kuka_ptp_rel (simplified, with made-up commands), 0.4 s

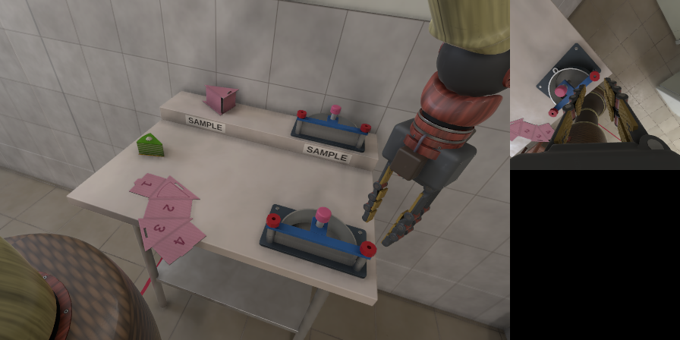R joints 35 16 25 93 0 46 168, 500 -328 166, 0 0 -100, -39 -92 0, 40. Torso joints 259. Camera 111 -290 515, 66 39 -64, 57 -82 8

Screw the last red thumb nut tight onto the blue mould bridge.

PTP_REL {A1 1.80, A2 -7.79, A3 -1.30, A4 4.97, A5 -0.01, A6 4.17, A7 -1.79}
